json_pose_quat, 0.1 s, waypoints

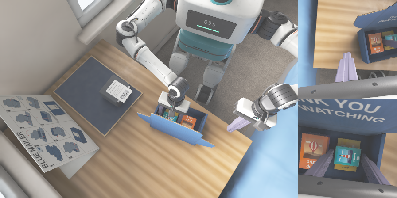R 526 -12 32, 21 0 -98, 1 -100 0, 81. L 501 239 161, 24 -17 -95, -3 -98 17, 0. Base. Camera 778 39 932, -31 -19 -93, -42 91 -5
{"right": {"position": [0.526, -0.012, 0.032], "rotation": [0.001, 0.995, 0.004, 0.105], "gripper": 0.081}, "left": {"position": [0.501, 0.239, 0.161], "rotation": [0.087, 0.989, -0.005, 0.123], "gripper": 0.000}, "base": [0.000, 0.000, 0.000]}

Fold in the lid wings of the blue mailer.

{"right": {"position": [0.526, -0.012, 0.102], "rotation": [0.001, 0.994, 0.004, 0.105]}, "left": {"position": [0.500, 0.239, 0.161], "rotation": [0.085, 0.989, -0.005, 0.123]}, "base": [-0.001, 0.000, 0.000]}
